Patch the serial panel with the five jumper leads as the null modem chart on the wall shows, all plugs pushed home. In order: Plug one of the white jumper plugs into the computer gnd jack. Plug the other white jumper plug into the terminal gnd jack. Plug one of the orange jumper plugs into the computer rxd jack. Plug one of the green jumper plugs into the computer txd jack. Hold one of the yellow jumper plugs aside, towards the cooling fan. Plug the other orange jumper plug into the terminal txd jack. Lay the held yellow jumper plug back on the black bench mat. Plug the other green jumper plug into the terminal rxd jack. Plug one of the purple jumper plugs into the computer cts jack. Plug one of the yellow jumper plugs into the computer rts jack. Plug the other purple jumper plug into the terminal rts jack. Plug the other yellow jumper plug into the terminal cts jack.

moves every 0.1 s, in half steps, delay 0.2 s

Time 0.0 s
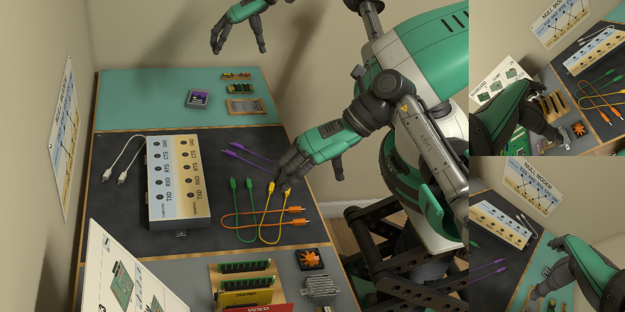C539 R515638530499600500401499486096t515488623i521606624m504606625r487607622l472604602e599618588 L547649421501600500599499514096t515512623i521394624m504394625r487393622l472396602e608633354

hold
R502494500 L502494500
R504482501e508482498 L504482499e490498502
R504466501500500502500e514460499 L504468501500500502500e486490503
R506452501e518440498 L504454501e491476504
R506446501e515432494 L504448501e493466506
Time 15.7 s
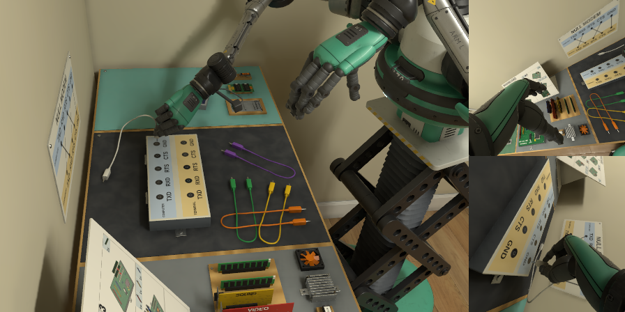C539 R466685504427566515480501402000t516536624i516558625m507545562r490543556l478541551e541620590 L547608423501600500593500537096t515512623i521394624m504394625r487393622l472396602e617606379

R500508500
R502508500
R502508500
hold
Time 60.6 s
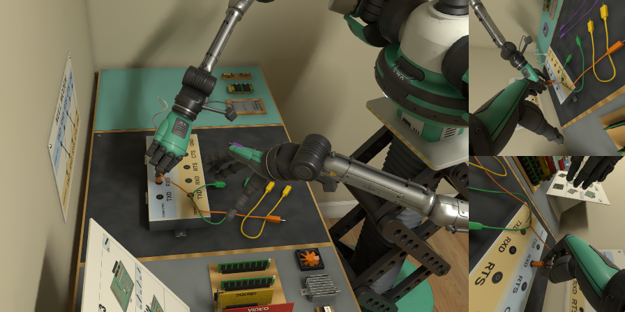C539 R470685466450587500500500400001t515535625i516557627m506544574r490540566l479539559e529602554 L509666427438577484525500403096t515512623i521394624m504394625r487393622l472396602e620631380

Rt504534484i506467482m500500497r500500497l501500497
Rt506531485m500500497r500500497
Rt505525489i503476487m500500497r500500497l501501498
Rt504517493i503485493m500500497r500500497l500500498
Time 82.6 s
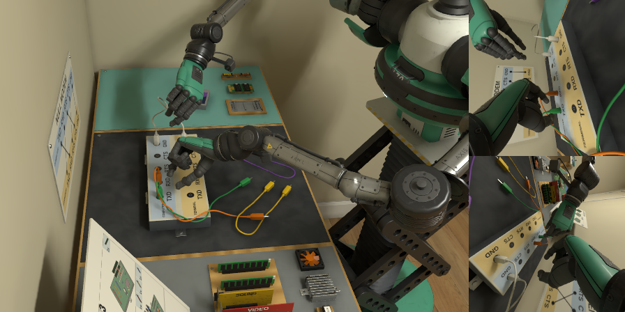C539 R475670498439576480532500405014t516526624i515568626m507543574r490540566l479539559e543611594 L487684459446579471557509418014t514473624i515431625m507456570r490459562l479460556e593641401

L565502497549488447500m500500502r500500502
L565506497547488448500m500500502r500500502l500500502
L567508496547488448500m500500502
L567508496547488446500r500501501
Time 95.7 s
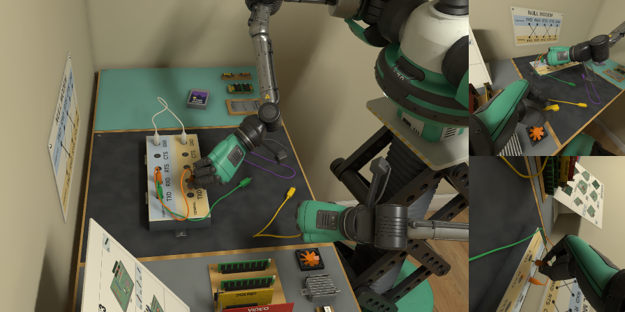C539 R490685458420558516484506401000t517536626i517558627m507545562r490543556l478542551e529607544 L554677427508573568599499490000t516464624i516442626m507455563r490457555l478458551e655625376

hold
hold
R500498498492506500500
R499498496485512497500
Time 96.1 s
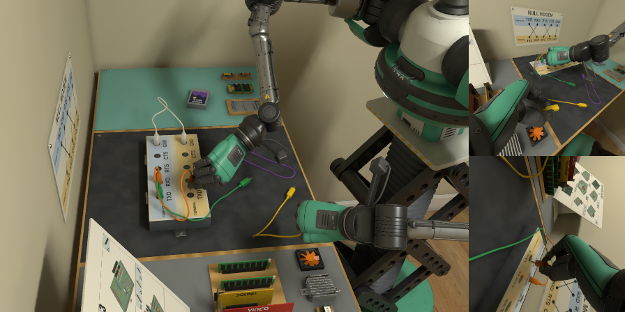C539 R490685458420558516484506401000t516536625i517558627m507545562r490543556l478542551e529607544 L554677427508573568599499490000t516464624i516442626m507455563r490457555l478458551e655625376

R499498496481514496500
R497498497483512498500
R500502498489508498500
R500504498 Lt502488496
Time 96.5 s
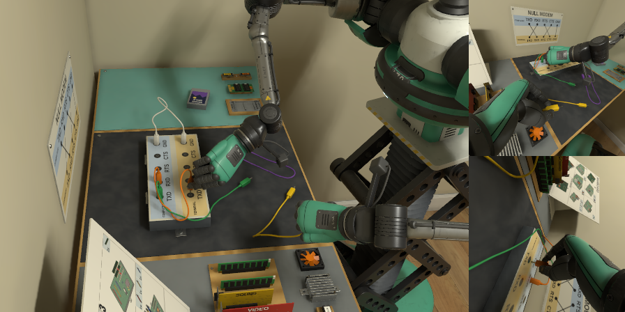C539 R490684457422561516477496403000t516536626i517558627m507545562r490543556l478542551e529611545 L554677427508573568599499490000t516464624i516442626m507455563r490457555l478458551e655625376

R500506500t500516495
R500508500
R500508500
R502508500
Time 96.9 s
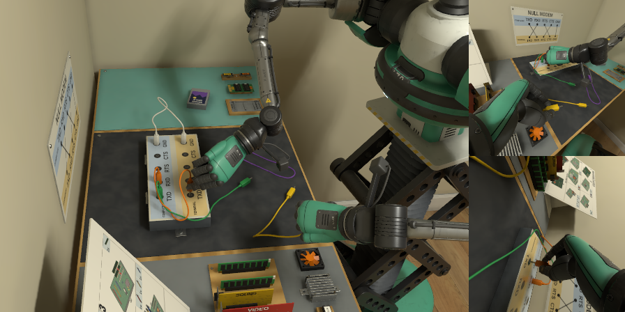C539 R490685457423562516474493404000t515536626i517558627m507545562r490543556l478542551e529612545 L554677427508573568599499490000t517464624i516442625m507455563r490457555l478458551e655625376

R500506502
hold
Rt502517494i502482493
Rt503520493i503479492
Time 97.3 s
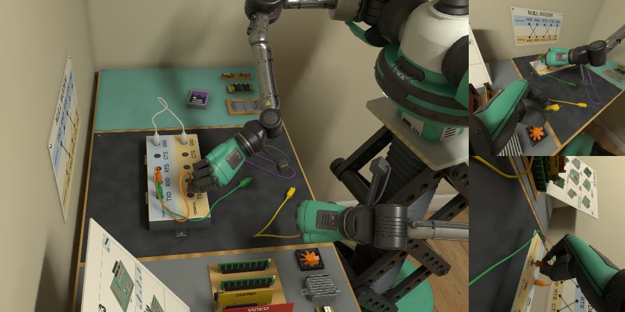C539 R490687457423562516474493404000t514536625i517558627m507545562r490543556l478542551e529613544 L554677427508573568599499490000t517464624i516442625m507455563r490457555l478458551e655625376

Rt504526490i505474489m500500501
R499506502t504531486i506468485
R499512506t505536482i506464480
R500518508t505532485i507467484
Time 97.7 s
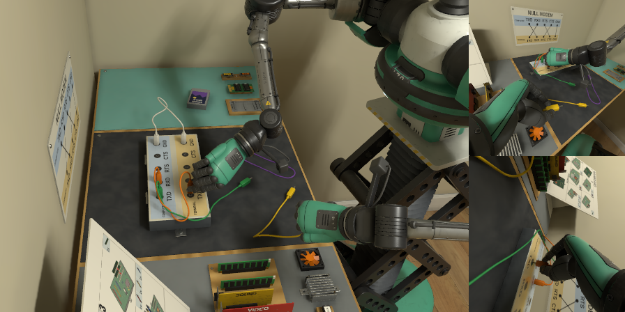C539 R490687457423562516474493404000t514537625i516557627m507545562r490543556l478542551e529613544 L554677427508573568599499490000t517464624i516442625m507455563r490457555l478458551e655625376

R500524508500500500500t506535483i508463480
R498526509t506538480i509459477
R498530509t508541477i510456473e501510494
R496524511t510542475i510454470
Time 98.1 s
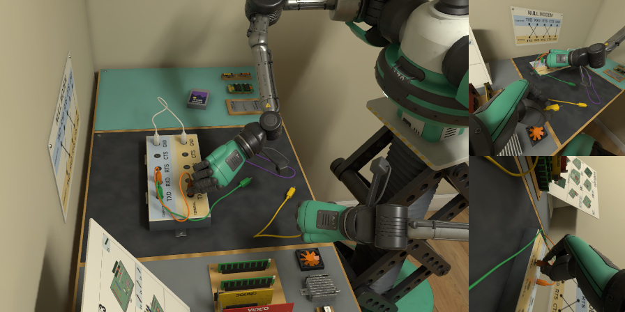C539 R490689457422561515475492403000t513538625i516558627m507545563r490543556l478542551e529615545 L554677427508573568599499490000t517464624i516442625m507455563r490457555l478458551e655625376

R498518511t510540476
Rt511539477i511453471
hold
R496516507t511536479i511450469
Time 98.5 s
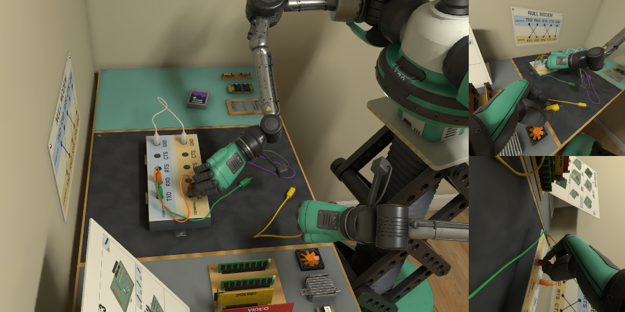C539 R491691458422561515475492403000t511542623i515562627m507545563r490543556l478542551e529615544 L554677427508573568599499490000t517464624i516442625m507455563r490457555l478458551e655625376

hold
Rt508528486i508460480
R497510505t503510497i503485496
R499504504t500499500i500501500
R499502502t500499500i500502500
R498498500t500499500i499502500
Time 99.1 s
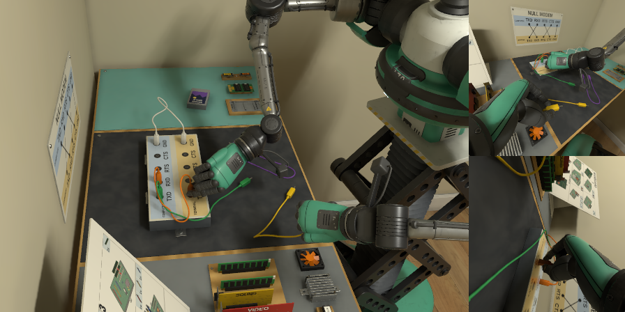C539 R491691458422561515475492404000t511541623i515562627m507545563r490543556l478542551e529615544 L554677427508573568599499490000t517464624i516442625m507455563r490457555l478458551e655625376

R500494498t501498500i500501500
R504490499t501494500i499503499m500500502r500499501l500499501 Lt500488496i502513495
R518482500t503487500i500506498m500501504r500499502l500500503
R532468505t503488501i500504498m500500505r500498506l500499503 L499500502
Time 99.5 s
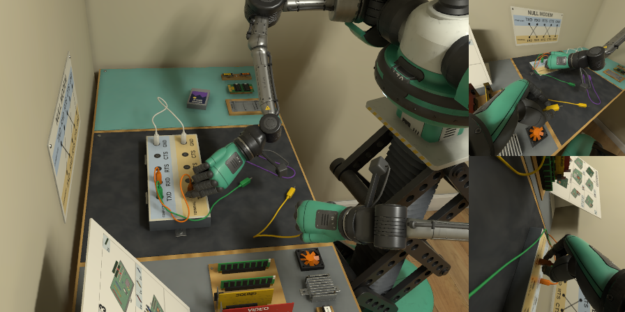C539 R490691458423561516474493404001t511539624i515565628m507545563r490543556l478542551e529615544 L554677427508573568599499489000t517464624i516442625m507455563r490457555l478458551e655625376

R538452530500496500500i500501499m500498507r500499504l501498506 L492506518500502500500
R532440564502492500500m500498506e504452575 L484514537500506500500
R514442602502482501500t501499500i500498500r500498503l500500503e516462634 L472522562500516500500
R495446627502474501500r500498503l500500502e539476674 L462528581500528500500
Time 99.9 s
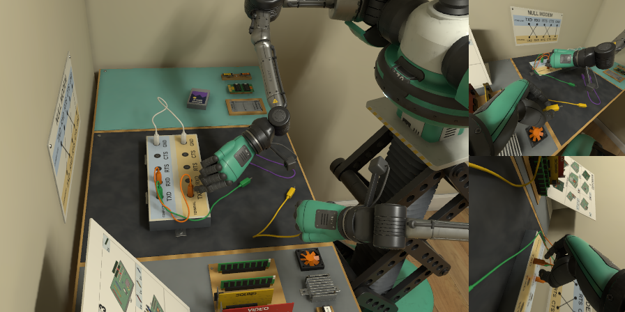C539 R497683462422561515476493403014t514527624i515569626m507544570r490541561l478540556e529609553 L553678429509573568599499488000t516464624i516443625m507455563r490457555l478458551e652628376

R484454640505470503500m499500502r500499503e566482692 L453534598500538500500t501487496i503514495
R482454638505468503500r500500502e593486683 L449534605500544500500t501483494i503518493
R485462625504470501500l501500501e611514663 L454538601500544500500t502480492i504521491e384560546
R484464615504472501500r500501501e619530636 L458534592500540500500t502477491i504523489e392542555
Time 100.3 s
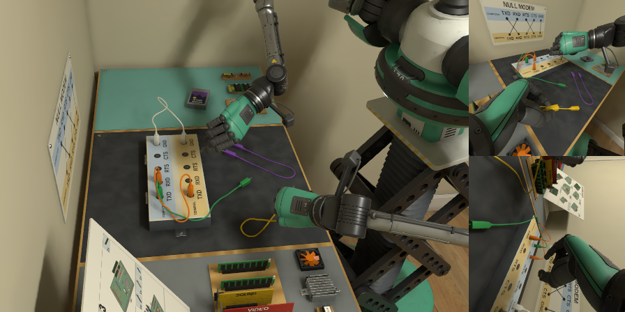C539 R495672486419559502494496400014t515527624i515568626m506543573r490539564l478539559e540604589 L545684446523572565595499468000t517464624i516443625m507455563r490457555l478458551e633643381

R483462603503476503500r500501501 L464526574499532502500t502474489i505526487
R488472579500480502500r500501501 L479530550500522500500
R491478556500486502500 L488526528500512500500
R490482545500490502500 L492524516500506500500t502476490i504524488
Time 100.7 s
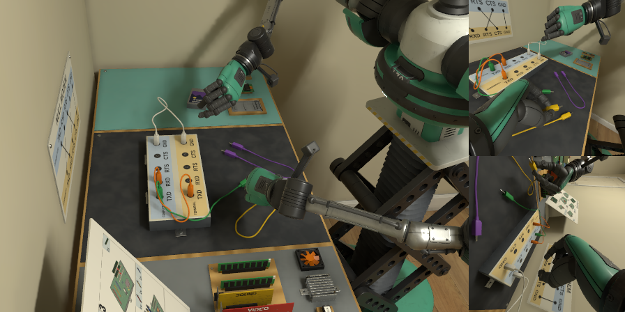C539 R492665508420558489513498401014t515527624i515568626m506543574r490540565l479539559e561609611 L537691463539572557583499444000t517464624i516443625m507455563r490457555l478458551e614650391

R490484545500490502500 L493524514500506502500t501483494i502517493
R491484549502488501500 L494524516500506502500t500488496i501512495
R491480558502486501500e547536517 L494524516500506500500t501488496
R487476575502486501500e554528518 L496524509
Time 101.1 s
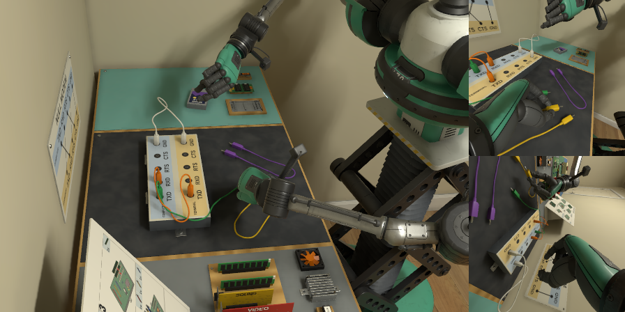C539 R491662518420558482521499402014t515527624i515568626m506543574r490540566l479539559e572618617 L536696466542572555579500439000t517464624i516443625m507455563r490457555l478458551e611653395

R486472588502484501500e553526514 L497522505
R488472579502488501500e542514511 L500518500
R492478560500492500500e526506506 L500514500
R495490532
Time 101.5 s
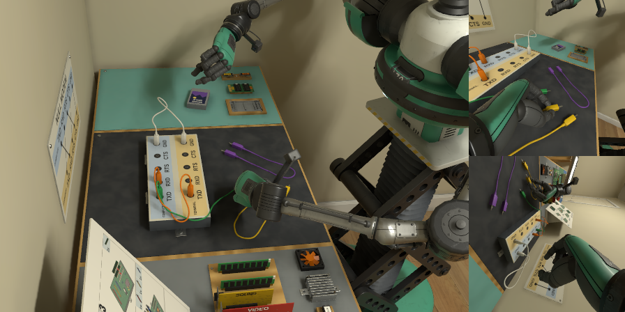C539 R489657533422557474531500405014t515527624i515568626m506543574r490540566l479539559e582623620 L535700468544572554578499437000t517464624i516442625m507455563r490457555l478458551e609654397

L500502500
hold
hold
Lt500492498i501509497
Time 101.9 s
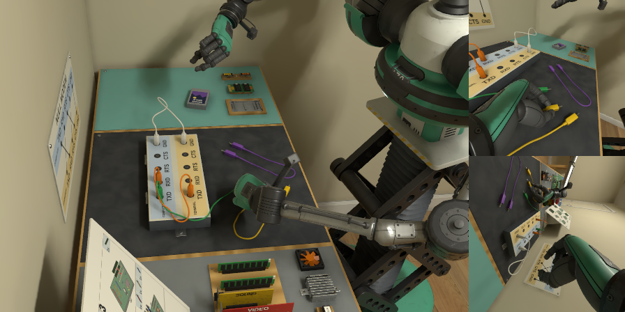C539 R488655539423557473533500406014t515527624i515568626m506543574r490540566l479539559e584623620 L535702468544572554578500437000t517464624i516442625m507455563r490457555l478458551e609655398

Lt500498499i500503499
Lt500501500i500499500
Lt500501500i500498500
Lt500501500i500498500
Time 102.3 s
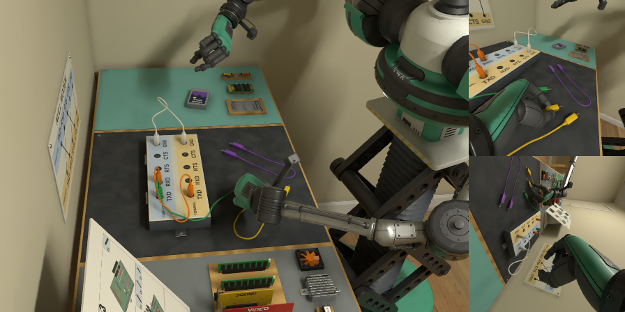C539 R488655539423557473533500406014t515527624i515568626m506543574r490540566l479539559e584623620 L535702468544572554578500437002t516465625i516442625m507455563r490457555l478458551e609655398

Lt500502500i499498500
Lt500507500i499494500m500500502r500501502l500501502
Lt499507500i499493500m500501505r500502504l500501503
Lm500501504r500502507
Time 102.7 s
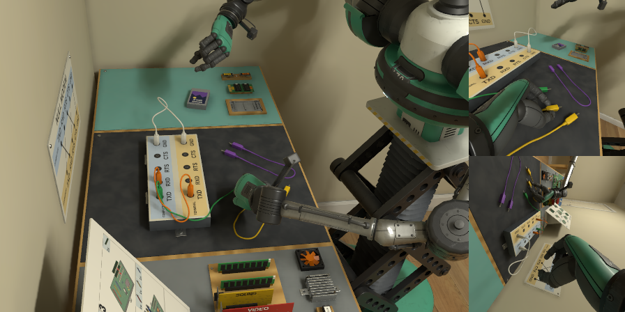C539 R488655539423557473533500406014t515527624i515568626m506543574r490540566l479539559e584623620 L535702468544572554578500437005t516467625i515439625m507455563r490457555l478458551e609655398

Lm499501507r500500505l501501505
Lm499500504r500501503l500500503
Lm499499504r500500502l500500503
L500496500m500500502r500500502l500500502
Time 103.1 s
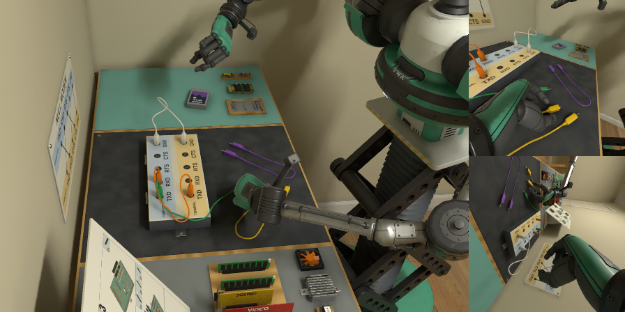C539 R488655539423557473533500406014t515527624i515568626m506543574r490540566l479539559e584623620 L535702468544572554578499437014t515474625i515433625m506457569r490459562l478460556e609655398

L500480500m500500503r500500502
L492462502499500502500m500500502r500500502
L473452507495504505500m500500502l501500501
L450452514492508508500
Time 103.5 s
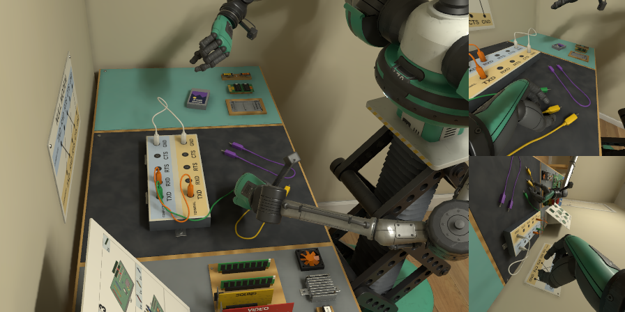C539 R488655539423557473533500406014t515527624i515568626m506543574r490540566l479539559e584623620 L535699468544572554578499437014t515474625i515432625m506457572r490459564l478460558e609653397

L428466519488510509500r500501501l500501501
L423484522486508510500l500501501
L444510515490506509500
L471528507
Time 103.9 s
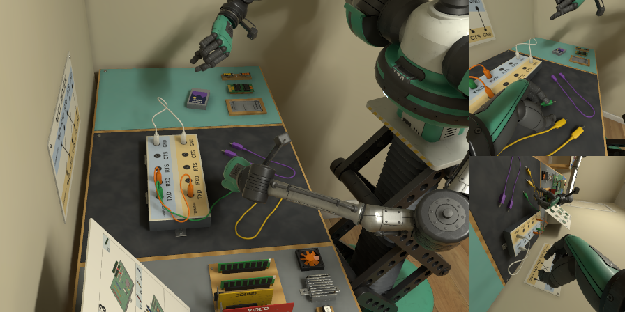C539 R488655539423557473533500406014t515527624i515568626m506543574r490540566l479539559e584623620 L524692470542578547574499433014t515474625i515432625m506457573r490460566l479461559e597649404

L492526502
Le498498500
hold
hold
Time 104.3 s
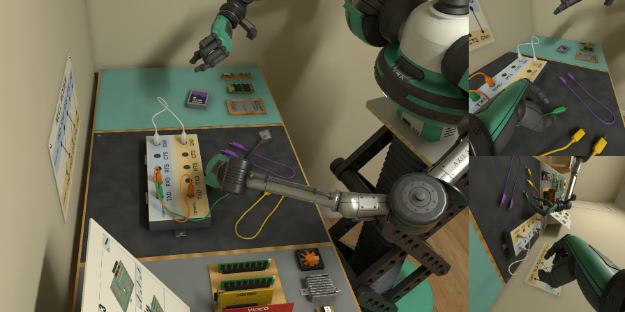C539 R488655539423557473533500406014t515527624i515568626m506543574r490540566l479539559e584623620 L518696472541580543573499432014t515474625i515432625m506457574r490460566l478461560e593649407

L509508512
L518518522
L520526524498500500500
L514526517
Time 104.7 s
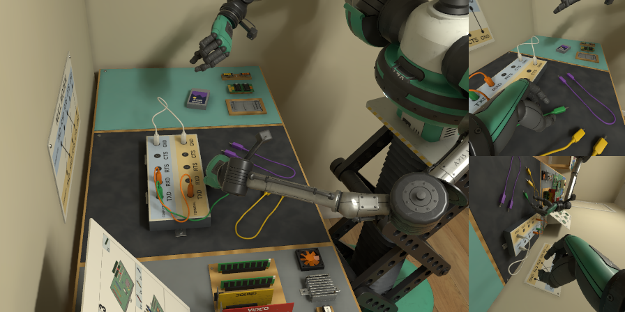C539 R488655539423557473533500406014t515527624i515568626m506543574r490540566l479539559e584623620 L519697474541580543573499432014t515474625i515432625m506457574r490460566l478461560e594650407

L506522509
L503516503
L500508500
hold
